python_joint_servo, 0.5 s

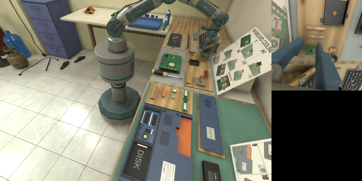R joints -2 53 63 -5 71 -64, 711 5 860, -10 -9 -99, -93 37 6, 39. Torso joints 92. Base. Camera 321 -961 1360, -9 69 -72, 99 15 2
arm.servo_j([-0.038, 0.917, 1.093, -0.089, 1.231, -1.124])
arm.gripper.move(0.039)
torso.move(0.092)
base.move(0.000, 0.000, 0.000)

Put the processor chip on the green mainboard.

arm.servo_j([-0.008, 0.875, 1.135, 0.131, 1.116, -0.199])
arm.gripper.move(0.046)
